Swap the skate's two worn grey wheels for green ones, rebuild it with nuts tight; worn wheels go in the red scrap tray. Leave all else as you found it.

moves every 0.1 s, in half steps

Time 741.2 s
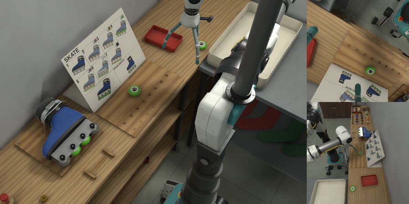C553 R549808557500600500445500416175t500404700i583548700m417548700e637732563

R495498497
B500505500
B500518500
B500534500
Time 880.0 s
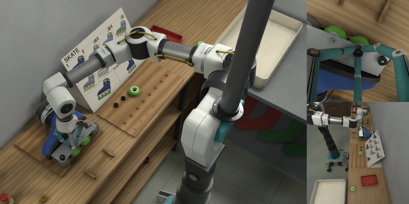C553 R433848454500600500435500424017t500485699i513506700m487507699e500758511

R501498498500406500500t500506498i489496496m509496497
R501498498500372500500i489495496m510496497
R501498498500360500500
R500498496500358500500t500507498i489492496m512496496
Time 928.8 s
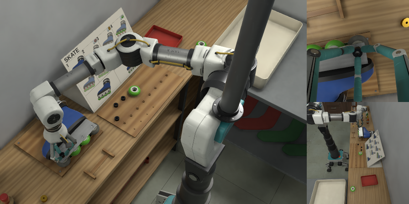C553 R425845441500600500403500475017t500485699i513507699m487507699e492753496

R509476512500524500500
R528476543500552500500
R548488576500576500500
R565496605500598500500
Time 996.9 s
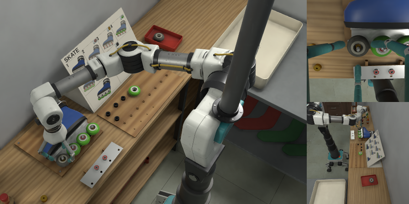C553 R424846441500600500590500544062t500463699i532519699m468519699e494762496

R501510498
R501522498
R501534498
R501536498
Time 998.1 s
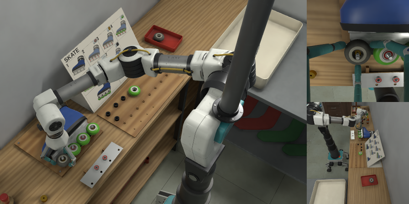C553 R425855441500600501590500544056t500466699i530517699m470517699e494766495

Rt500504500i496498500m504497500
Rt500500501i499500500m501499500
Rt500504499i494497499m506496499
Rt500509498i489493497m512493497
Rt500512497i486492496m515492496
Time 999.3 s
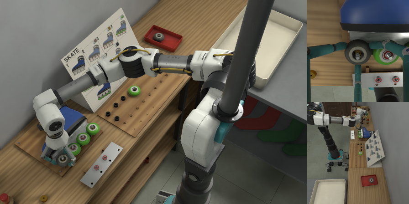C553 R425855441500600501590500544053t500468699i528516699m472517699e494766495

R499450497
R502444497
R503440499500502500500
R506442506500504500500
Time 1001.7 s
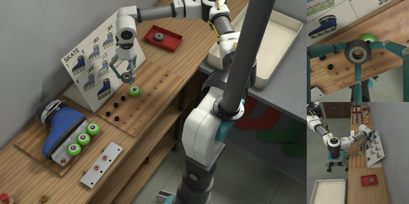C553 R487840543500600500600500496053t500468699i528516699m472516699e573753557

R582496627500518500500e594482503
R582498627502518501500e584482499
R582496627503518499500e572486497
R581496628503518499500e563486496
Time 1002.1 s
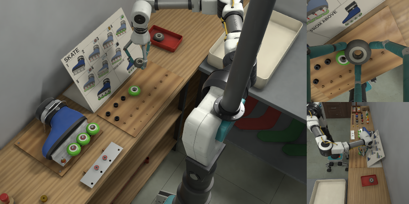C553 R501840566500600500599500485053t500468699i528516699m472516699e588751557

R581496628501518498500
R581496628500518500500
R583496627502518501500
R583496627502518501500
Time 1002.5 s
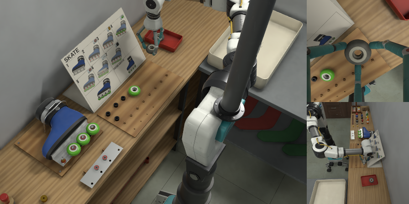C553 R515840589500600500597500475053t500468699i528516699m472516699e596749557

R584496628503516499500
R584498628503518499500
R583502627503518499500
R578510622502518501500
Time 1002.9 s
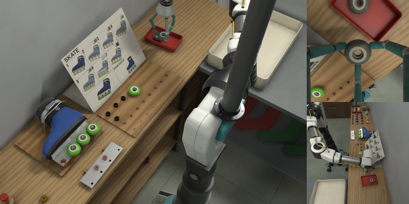C553 R529841612500600500594500465053t500468699i528516699m472516699e598749556

R564538599502518501500
R547568573503518499500
R526576539503516499500
R512562514
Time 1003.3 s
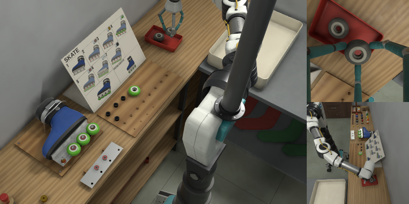C553 R538850627500600500589500455053t500468699i528516699m472516699e591755557

R504534500503506499500
hold
hold
hold
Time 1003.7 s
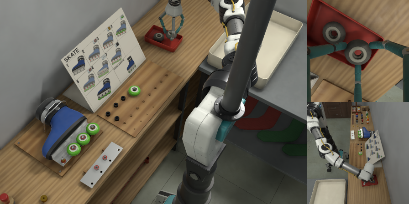C553 R539855628500600501588500452053t500468699i528516699m472516699e589757557

hold
R500496496
hold
R499496495
R500494493
hold
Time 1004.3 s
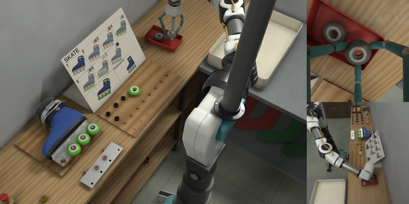C553 R538855628500600501588500453053t500468699i528516699m472516699e589757556

hold
R500496496499500502500
hold
R500496496
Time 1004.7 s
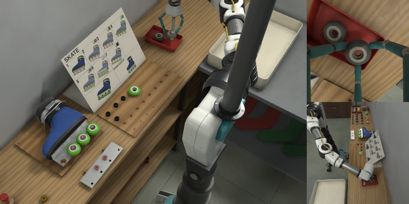C553 R538855628500600500588501453053t500468699i528516699m472516699e590757556

R500502496
R499516495
R500534493498500499500
R499546495
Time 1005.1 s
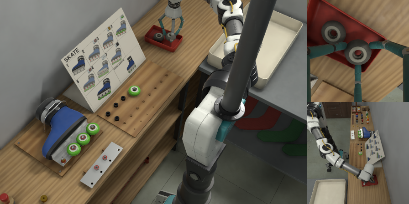C553 R538859627500600499588500453053t500468699i528516699m472516699e588758556

R500548496
R500542496
R503530495t500505499i493496499m507495499
Rt500501500i500500501m500500501
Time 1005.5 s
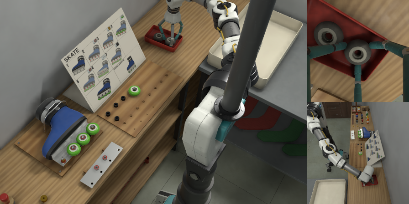C553 R538867627500600499588500453053t500467699i529517699m471517700e584763556

Rt500499500i501500500m499501500
Rt500498500i501500499m499501499
Rt500497500i501501499m499500499
Rt500497500i502501500m498501500
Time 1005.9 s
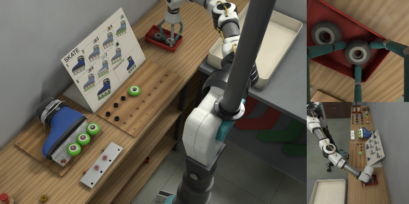C553 R538867627500600499588500453058t500465699i530518699m469518699e584763555

R500496496t500496500i503502500m497501500
Rm497502500
Rm498501500
hold
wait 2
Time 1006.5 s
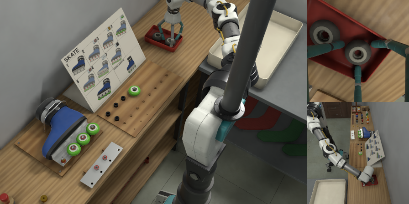C553 R538867627500600499588500453064t500462699i533519699m467519699e584764555

R501478494
R501456494t500497500i503501500m497501500
R502428497502498501500t500496500i504502500m496502500
R498412492502494501500
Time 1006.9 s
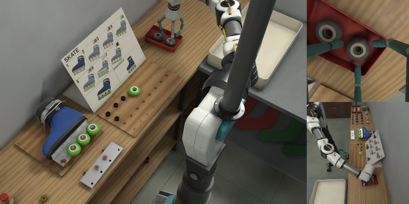C553 R538860627500600500588500453071t500458699i536521699m464521699e587760556

R486410468500486500500
R469422439500478500500t500499501i501501501e538458502
R450448405498472499500
R438474381500470500500
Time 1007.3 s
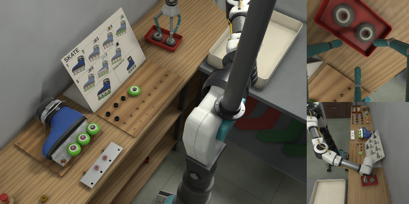C553 R532848617500600500594500465074t500457700i538522700m463521699e595752556

R431492367498470499500
R430496364498470499500
R428496363497470501500
R428496363497472501500
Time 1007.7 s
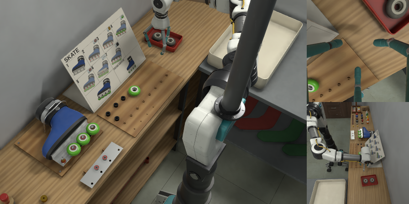C553 R520848594500600500598500483074t500457700i538522700m463521699e599751556

R428496363497472501500
R428496363498470499500e469506505
R428496363500470500500e464502506
R428496363500470500500
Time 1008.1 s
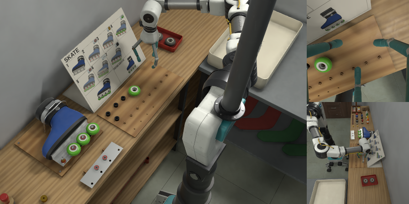C553 R508848570500600500600500500074t500457700i538522700m463521699e594752557

R430496364499470502500
R432500365497470501500
R438516379498470499500
R447532398498472499500
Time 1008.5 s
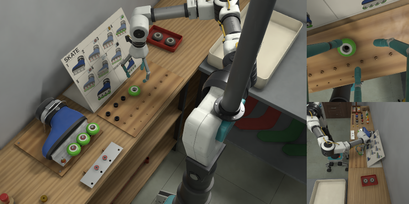C553 R496849548500600500598500518074t500457700i538522700m463521699e584754557

R466544433500476500500
R484544465499484502500
R497530486
R500514496500496500500
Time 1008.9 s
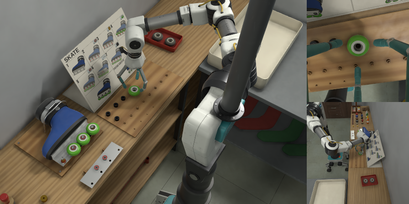C553 R493856542500600499596500527074t500457700i538522700m463521699e578758556

hold
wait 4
R501498498
hold
hold
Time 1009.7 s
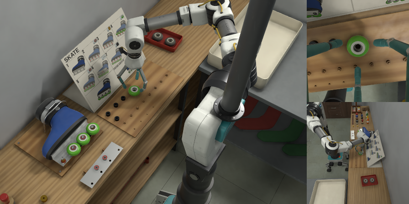C553 R493856542500600500596500528074t500457700i538522700m463521699e577759556

R501510498
R501522498
R501536498
R502540497
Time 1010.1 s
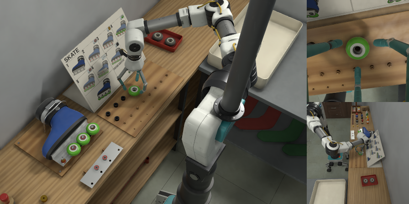C553 R493861542500600500596500528074t500457700i538522700m463521699e577760556

R502538497
R502532497501500503500
R501520498
hold
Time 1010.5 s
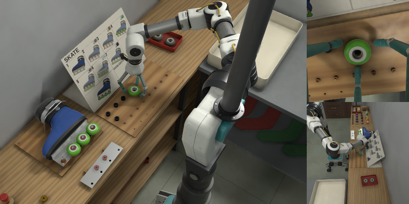C553 R493866542499600500596501528074t500457700i538522700m463521699e576763555

R501500498
Rt500503500i497498500m502499501
Rt500505500i496497500m504498501
Rt500505500i495497500m504498500
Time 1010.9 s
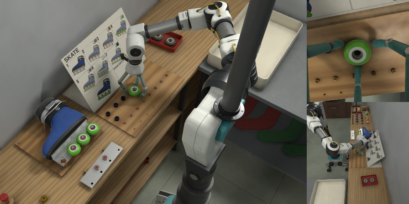C553 R493867542499600500596501528067t500461700i535520700m465520700e576763555

Rt500506500i495497500m505497500
Rt500506500i495497500m505497500
Rt500506500i495497500m505497500
Rt500506500i495497500m505497500
Rt500502499i499499499m502499499
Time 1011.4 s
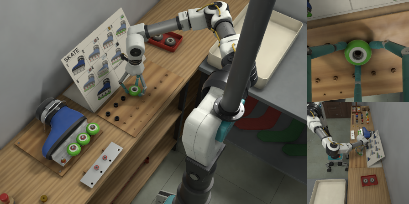C553 R493866542499600500596501528055t500467700i529517700m470517700e576763555

Rt500505498i493496498m507496498
Rt500509498i488493497m512492497
Rt500512497i484491496m516490496
hold
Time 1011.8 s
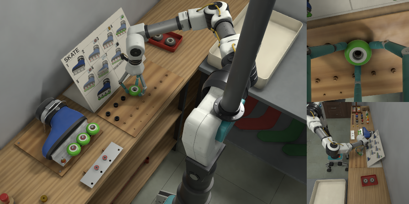C553 R493867542499600500596501528052t500468699i528516699m471517700e576763555

Ri485492496m515491496
Rt500511498
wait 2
R499480497
R499460497
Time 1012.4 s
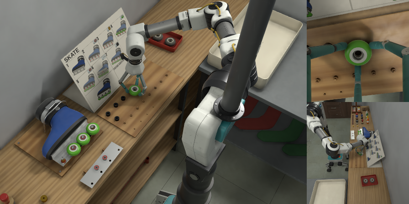C553 R493865542499600500596501528052t500469699i528516699m471517700e576762556

R499438497e510472506
R500424496e512466507
R496404491501498498500
R489388479499496497500
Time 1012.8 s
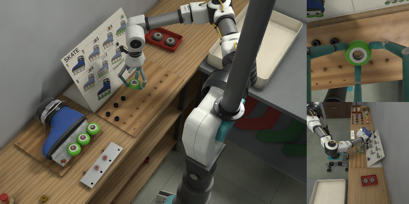C553 R493852541499600500596501528052t500469699i528516699m471517700e578757557

R466402447500494500500
R440432413500494500500
R423466384500494500500
R412484375501494498500
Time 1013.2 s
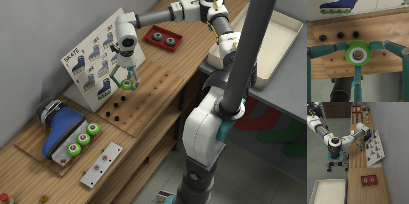C553 R483841527499600500595501532052t500469699i528516699m471517700e569755556

R412494370e378512473
R412496370500494500500
R412496370
R413498373499494502500m516492496
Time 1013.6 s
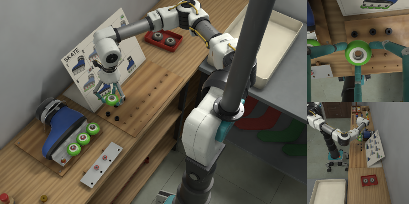C553 R468840505500600500594500535052t500469699i528516699m471517700e546757550

R413498373500494500500
R413498373500494500500
R412496370500494500500
R412496370
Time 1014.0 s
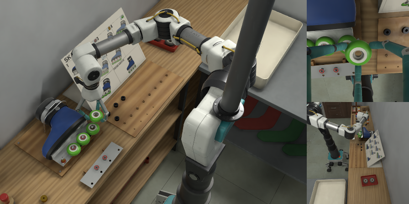C553 R452840483500600500592500538052t500469699i528516699m471517700e525759538

R414496371501494503500
R414496371
R414496371501494503500
R415498374499496502500
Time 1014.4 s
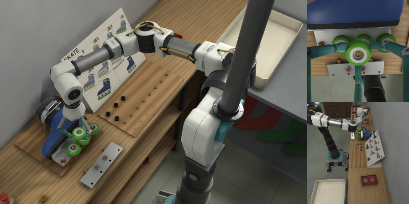C553 R437840461500600500591500541052t500469699i528516699m471517700e507760520

R419498379499494502500
R426500390
R446508419501496503500
R467518450
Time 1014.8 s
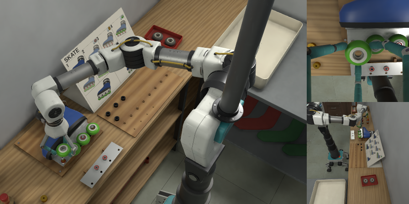C553 R425841443500600500590500543052t500469699i528516699m471517700e495760500

R486518477
hold
hold
hold
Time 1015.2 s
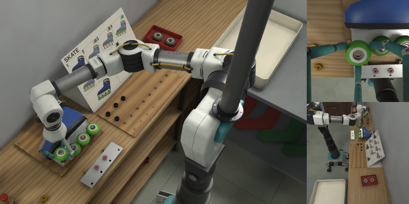C553 R424843441499600500590500543052t500469699i528516699m471517700e494761497

hold
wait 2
R503498499
Rt500510498i484493496m515490496
hold
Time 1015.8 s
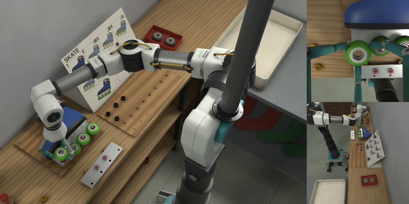C553 R424843442499600500590501543052t500469699i528516699m471517700e494761498

hold
hold
R499510495
R498524492499500497500
